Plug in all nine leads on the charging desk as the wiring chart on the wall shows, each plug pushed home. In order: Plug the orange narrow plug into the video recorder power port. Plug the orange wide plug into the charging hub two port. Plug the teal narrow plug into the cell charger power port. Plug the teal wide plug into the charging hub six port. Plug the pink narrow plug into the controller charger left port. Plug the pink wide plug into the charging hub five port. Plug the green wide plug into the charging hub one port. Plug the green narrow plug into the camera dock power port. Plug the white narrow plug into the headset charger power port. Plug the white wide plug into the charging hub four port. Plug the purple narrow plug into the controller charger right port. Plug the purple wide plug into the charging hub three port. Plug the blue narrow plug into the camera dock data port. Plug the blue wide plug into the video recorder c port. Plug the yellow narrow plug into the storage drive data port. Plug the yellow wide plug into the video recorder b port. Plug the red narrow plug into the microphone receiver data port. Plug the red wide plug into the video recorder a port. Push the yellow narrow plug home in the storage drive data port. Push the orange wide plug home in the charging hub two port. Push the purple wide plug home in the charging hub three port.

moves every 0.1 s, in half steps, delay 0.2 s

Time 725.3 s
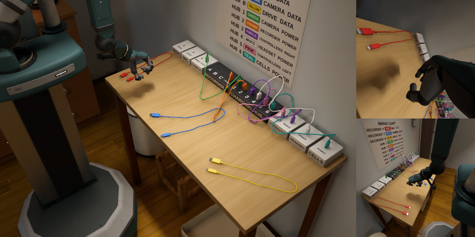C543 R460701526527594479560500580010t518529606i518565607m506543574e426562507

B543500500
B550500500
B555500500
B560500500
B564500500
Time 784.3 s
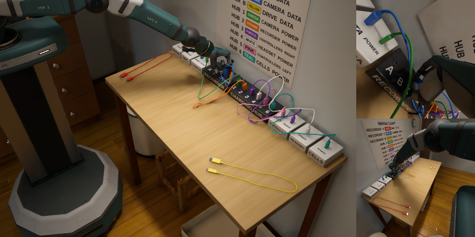C543 R538711542526593474584492554005t517533607i518560608m506545563e428616525

R494460511500498500500m500500506
R496444507t499497500m500500503
R495440505t500499500
R497460503
hold
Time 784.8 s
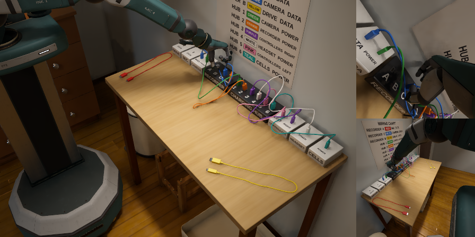C543 R536700546527593475583491555016t517525606i517569608m506543574e427604526

R500500500
hold
R495494495t500502500i500499500
R470478477498500502500t500504499i500496499m500500499
R440462458498502502500t500503500i500497500m500501500
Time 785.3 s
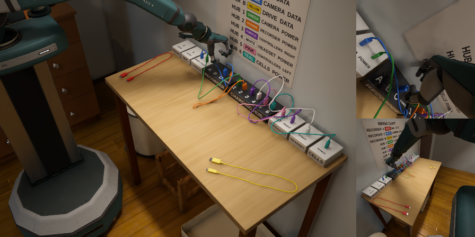C543 R536697546526593475583492555016t517525607i517569608m506543574e426602526

R419470448498504502500t500504498i500496498m500500499
R411492446t500501500i500499500m500500501
R407510459495500503500t500501499i500497499m500500499
R399514476t500498501i500501501m500500501
R396512498497494503500t500499501i500500501
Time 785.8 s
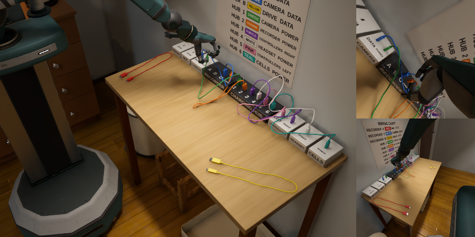C543 R518692535525593472584493554010t517530606i518565607m506543574e420580522

R394512516497492503500i500501501m500500501
R396512527497490503500
R397512531498488502500
R399512533496486501500
R399512533495486503500
